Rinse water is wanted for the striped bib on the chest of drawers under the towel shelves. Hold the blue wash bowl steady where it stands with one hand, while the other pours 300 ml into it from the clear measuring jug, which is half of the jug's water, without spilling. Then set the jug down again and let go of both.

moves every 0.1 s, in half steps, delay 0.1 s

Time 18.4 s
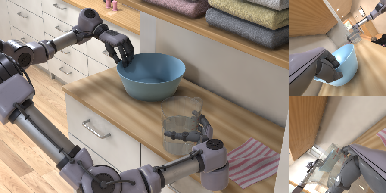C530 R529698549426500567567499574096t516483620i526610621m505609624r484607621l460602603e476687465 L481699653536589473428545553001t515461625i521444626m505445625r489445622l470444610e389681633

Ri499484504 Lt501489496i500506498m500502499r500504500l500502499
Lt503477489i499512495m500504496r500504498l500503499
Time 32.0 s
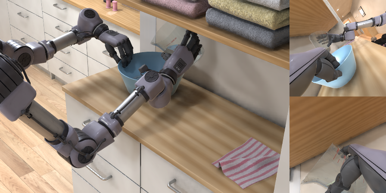C530 R529666628502495600573432495096t515483621i526610621m505609625r484606622l461601604e453704528 L481699653536589473428545553000t515458624i521445625m505447625r489449622l471447609e389681633

R504490463497492522500i503483505r498491502l499499500
R505492453496490526500i503483505r498491502l499497501
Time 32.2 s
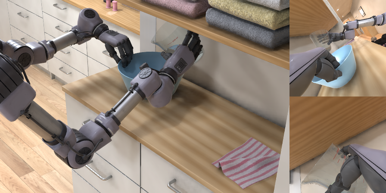C530 R529665624499496600578437498096t515483621i526610621m505609625r484607622l460601604e450706527 L481699653536589473428545553000t515458624i521445625m505447625r489449622l471447609e389681633

R505496447495490528500i503483505r498491502l499499501
R505500441495488528500i503483504r498491502l499499500
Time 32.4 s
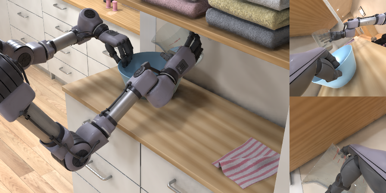C530 R530665619495497600584445502096t516483621i526610621m505609625r484606622l461600604e450707524 L481699653536589473428545553000t515458624i521445625m505447625r489449622l471447609e389681633

R505506439495486528500i503483504r498491502l499499500
R505510434495486528500i503483504r498491502l499498501 Lt504473486m500506497
